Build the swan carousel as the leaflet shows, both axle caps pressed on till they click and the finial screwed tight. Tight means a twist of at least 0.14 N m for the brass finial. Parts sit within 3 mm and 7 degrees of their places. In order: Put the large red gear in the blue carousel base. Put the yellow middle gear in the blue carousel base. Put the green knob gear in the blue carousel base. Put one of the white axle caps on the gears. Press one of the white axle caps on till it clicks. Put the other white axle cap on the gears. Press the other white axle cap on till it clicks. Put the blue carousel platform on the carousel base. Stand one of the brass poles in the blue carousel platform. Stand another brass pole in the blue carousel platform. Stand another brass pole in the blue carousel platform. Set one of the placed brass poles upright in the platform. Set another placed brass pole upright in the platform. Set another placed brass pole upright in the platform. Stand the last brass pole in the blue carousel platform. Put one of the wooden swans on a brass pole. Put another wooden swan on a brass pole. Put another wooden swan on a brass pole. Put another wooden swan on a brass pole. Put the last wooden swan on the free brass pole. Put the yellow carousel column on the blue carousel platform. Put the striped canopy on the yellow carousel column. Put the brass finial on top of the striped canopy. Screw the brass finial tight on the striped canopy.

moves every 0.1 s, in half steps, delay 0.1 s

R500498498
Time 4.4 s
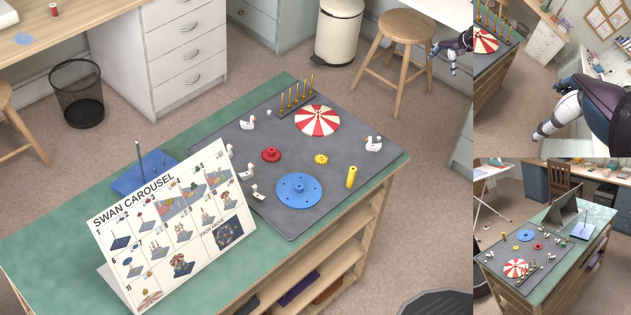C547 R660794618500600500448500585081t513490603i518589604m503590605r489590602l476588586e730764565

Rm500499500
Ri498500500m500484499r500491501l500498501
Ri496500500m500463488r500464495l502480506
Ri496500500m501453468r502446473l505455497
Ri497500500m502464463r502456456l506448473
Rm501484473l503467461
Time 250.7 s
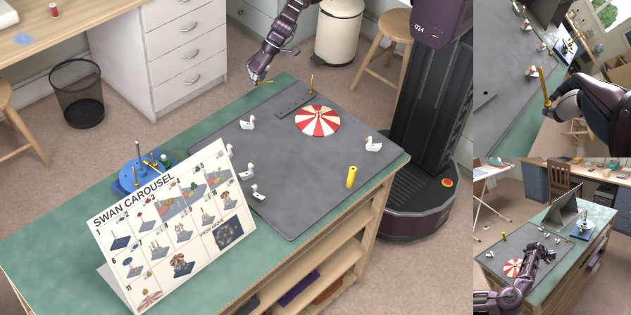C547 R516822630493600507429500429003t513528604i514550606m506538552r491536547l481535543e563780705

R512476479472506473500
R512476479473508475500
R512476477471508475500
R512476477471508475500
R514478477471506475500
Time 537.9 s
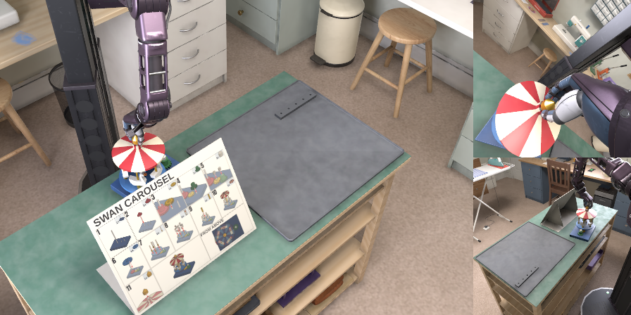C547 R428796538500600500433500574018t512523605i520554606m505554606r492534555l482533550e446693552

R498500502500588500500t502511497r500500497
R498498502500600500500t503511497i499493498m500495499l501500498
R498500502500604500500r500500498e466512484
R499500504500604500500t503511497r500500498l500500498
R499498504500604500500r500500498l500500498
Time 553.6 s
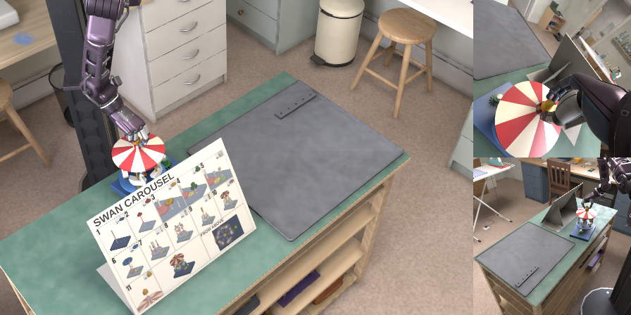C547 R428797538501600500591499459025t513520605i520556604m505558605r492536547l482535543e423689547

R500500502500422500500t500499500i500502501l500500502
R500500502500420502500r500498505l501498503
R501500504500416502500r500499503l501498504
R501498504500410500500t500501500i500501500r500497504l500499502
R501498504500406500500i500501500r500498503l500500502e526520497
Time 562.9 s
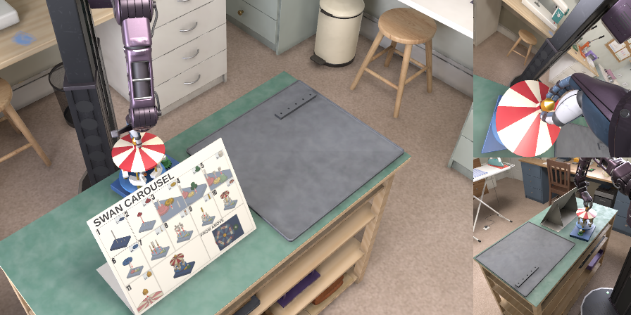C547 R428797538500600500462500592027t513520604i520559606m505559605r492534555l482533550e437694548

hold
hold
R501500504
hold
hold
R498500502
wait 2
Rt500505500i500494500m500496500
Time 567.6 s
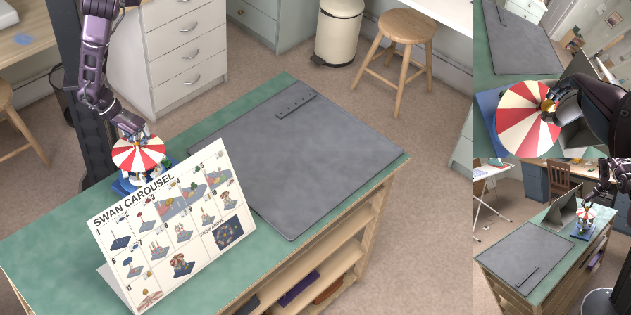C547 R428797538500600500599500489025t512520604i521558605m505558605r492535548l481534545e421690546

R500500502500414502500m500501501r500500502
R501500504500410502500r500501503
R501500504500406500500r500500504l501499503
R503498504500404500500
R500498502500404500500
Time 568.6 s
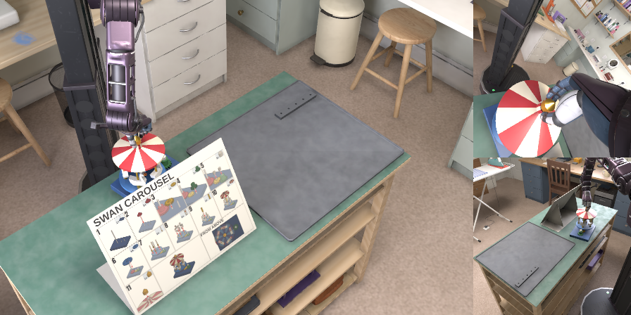C547 R428797538500600500508500600027t512520604i520559605m506559606r492534556l482533550e431695546

R500498502500402500500
R500498502498402502500
R500498502498404502500
R500498502500410500500
R501498504500440500500
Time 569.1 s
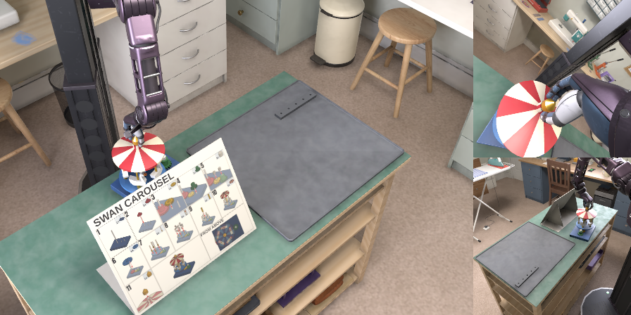C547 R428797538500600500430500572027t512520604i520559605m506559606r492534556l482533550e440693550

hold
hold
hold
hold
hold
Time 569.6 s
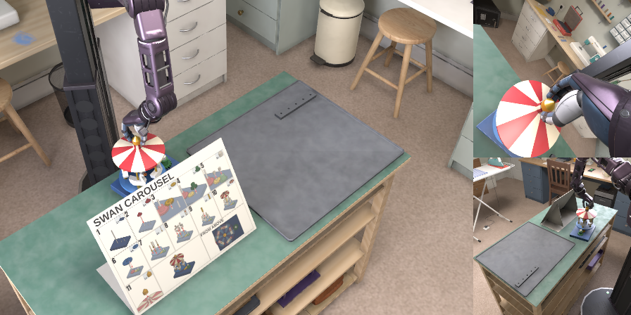C547 R428797538500600500414500551027t512520604i520559605m506559606r492534556l482533550e444691552

Rt500504500i500495500m500494500
R498500502500502500500
R498500502500504500500t500504500i500495500m500494500
R500500502500508500500t500504500i500496499m500496499
R500498502500520500500t501503500i500498500m500498499
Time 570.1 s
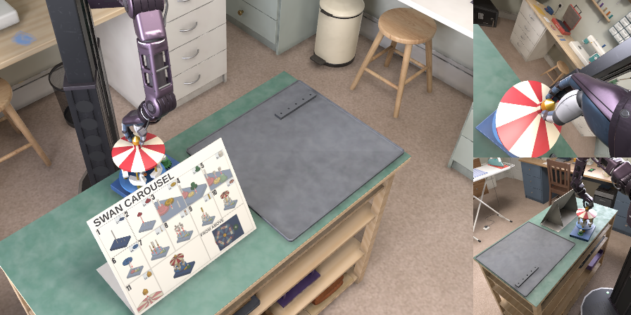C547 R428797538500600500415500553019t512522604i520554606m506554606r492534556l482533550e444691551

R500500502500536500500t501507498i500497499m500496498r500500498l500500499
R500500502500560500500t502512496i499495498m499494497l500500498e477514486
R500500502500580500500r500500497
R500498502500592500500i499494499m499493498l501500498
R500498502500594500500m500493498r500500498l501500498
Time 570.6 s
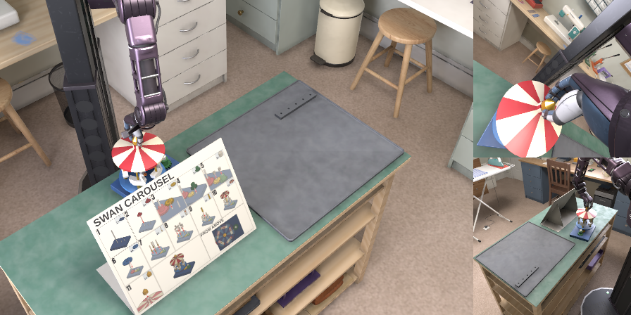C547 R428797538500600500447500585017t512524604i520554605m505554605r492534553l482533548e439694549

R500498502500594500500i499493498r500500498
R501500504500594500500r500500498l500500498
R501500504500594500500
R500498502500594500500r499500498l500500498
R500498502498594500500
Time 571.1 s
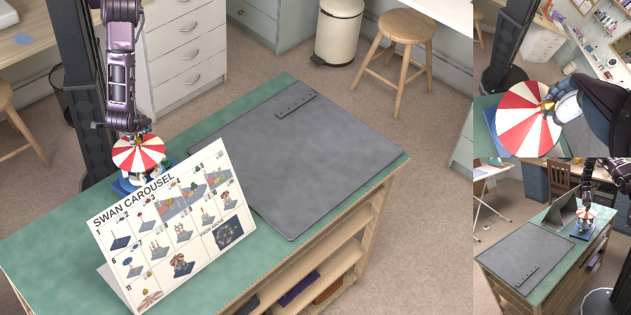C547 R428797538500600501526500597016t512524604i520553605m505552605r492534551l482533546e430695546

R500498502498594500500t502512497m500495498r500500498l500501498
R500498502498592500500e482492499
R500498502500594498500
R500498502500590498500r500501499l500501499
R500498502500588500500
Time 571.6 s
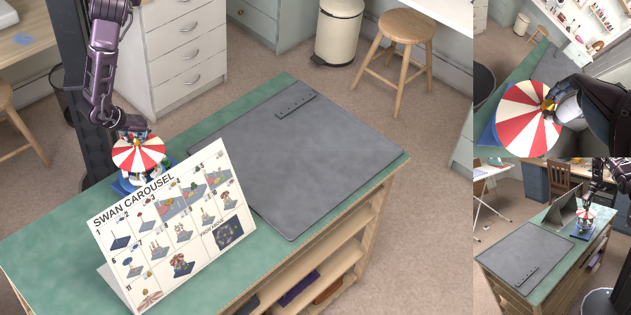C547 R428797538500600500588500547016t512524604i520553605m505553605r492534548l482534543e425693545

R500498502500584500500
R501498504498576500500
R501498504498548500500m500494498r499501499
hold
hold
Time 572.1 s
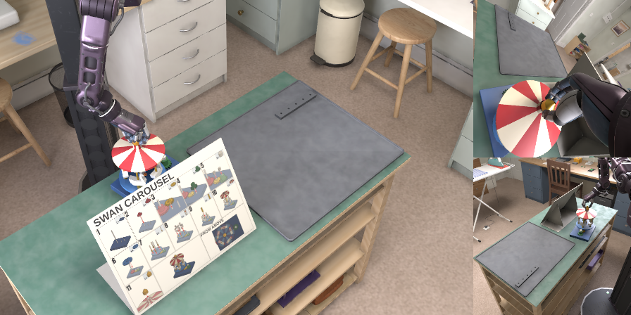C547 R428797538500600500600500491016t512524604i520553605m505553605r492535547l482535543e420690546

Rt502507498i499496499m500495498r500501500
hold
hold
Rt503508499
hold
R503498504
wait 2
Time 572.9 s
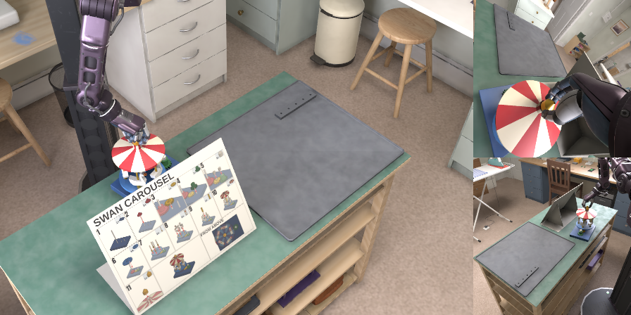C547 R428797538500600500600500491017t512523605i520553605m505553605r491536547l482535543e420690546

R501498504500498500500t501504499i499498499m500498499
R501498504500490500500t500501500i500501500m500500501
R501498504500474500500t500498500i500502500m500502500
R502498502500458500500t500496500i500504500m500504500
R502500502500436500500t500496500i500504500m500504499
R502500502500420500500
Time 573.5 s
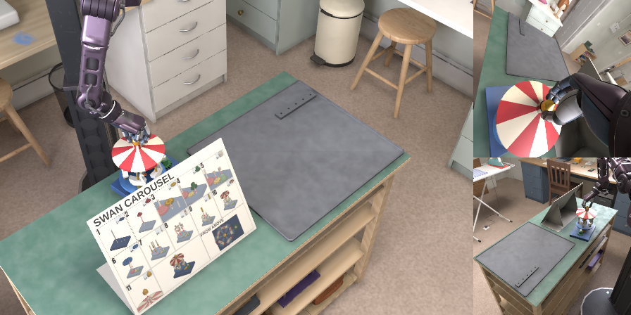C547 R428797538500600500600500508022t512521605i520555605m505555606r491536547l482535543e421690546

R500500502500408502500t500499500i500502500m500503500r500499501l500500501
R500500502500404502500m500501500r500500503l501498502
R500500502500398500500r500498505l500498504
R501500504500398500500r500499503l500499503
R501498504500398500500t501501500r500498503l500500502
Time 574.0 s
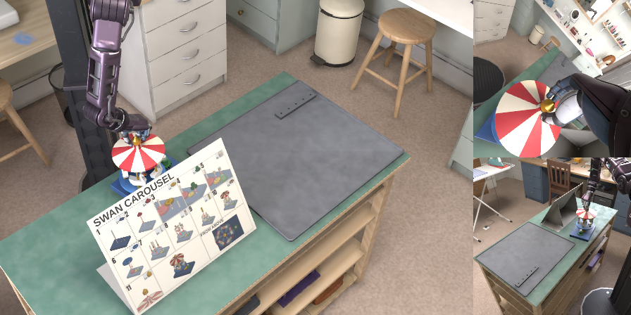C547 R428797538500600500565500576028t512519605i520559605m505559605r492535550l482533545e426694545

R500498502500400502500r500499503l500500501e535510503
R500498502500398502500l500500501
R500500502500398502500l500500501
R500500502500398500500r500500502l501500501
R498498502500398500500l501500501
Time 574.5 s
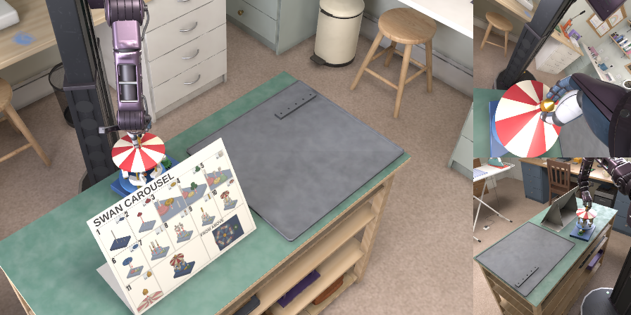C547 R428797538500600500483500599027t513520605i520559605m505559605r492534554l482533547e433695547

R500498502498398500500l500500501
R500498502498398500500l500500501e550484525
R500498502500400500500l500500502
R500498502500398502500
R500498502498398500500
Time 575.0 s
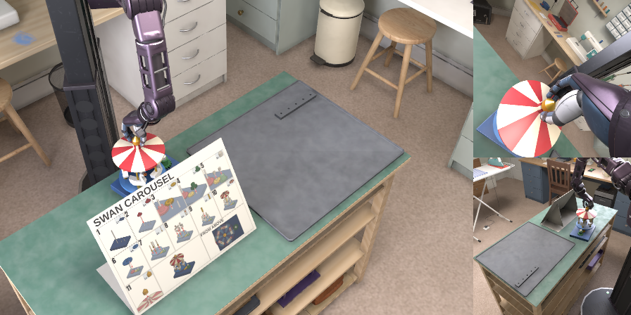C547 R428797538500600500413500549027t513520605i520559605m505559605r492533556l482533549e444691552

R500498502498404500500
R501498504500438500500
hold
hold
hold
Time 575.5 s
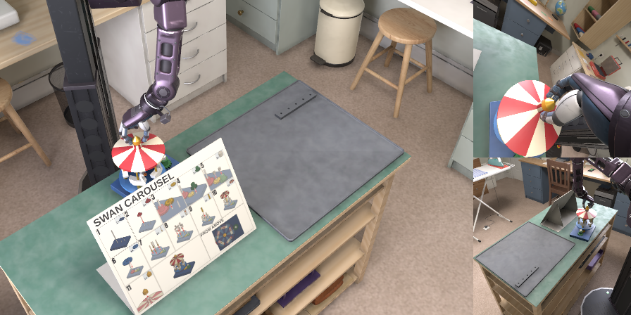C547 R429797538500600500401500488027t513520605i520559605m505559605r492533556l482533550e457689560

hold
R499498504
R497500505
hold
R498500500
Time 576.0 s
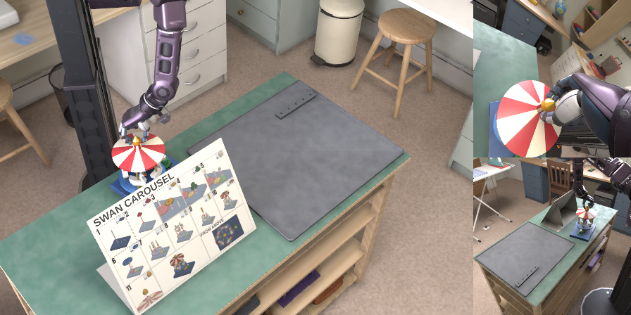C547 R428797538500600500401500489027t513520605i520559605m505559605r492533556l482533550e457689561

hold
hold
hold
Rt500506500i500495500m500495500
R500498502500502500500
R500498502500504500500i500495500m500495500
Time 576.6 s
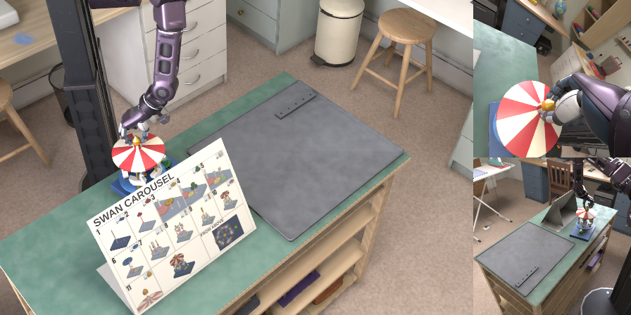C547 R428797538500600500401500489022t513522605i520557605m505557606r492533556l482533550e457689560

R498500502500508500500t500501500i500499500m500499500
R498500502500520500500t500506498i499499499m500497498r500500499l500500499
R498500502500536500500t501510497i499497499m500495498r500500497l500500498
R498500502500564500500t501512497i499496499l501500498
R498498502500588500500l501500498
